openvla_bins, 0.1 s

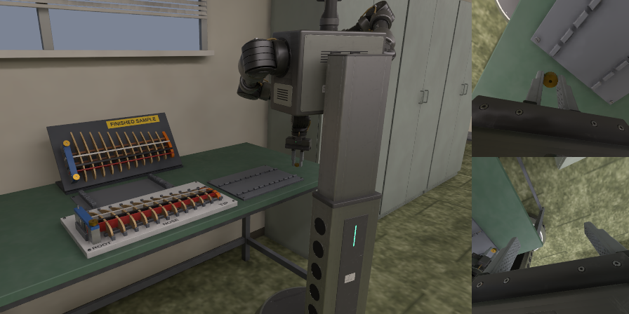R 491 -297 1836, 0 96 30, 85 -15 50, 110. L 284 30 1614, -1 96 29, -92 -12 38, 23. Base. Camera 1383, 0 -96 -29

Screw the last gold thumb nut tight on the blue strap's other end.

128 128 128 128 128 128 255 117 129 123 128 127 128 0 128 128 128
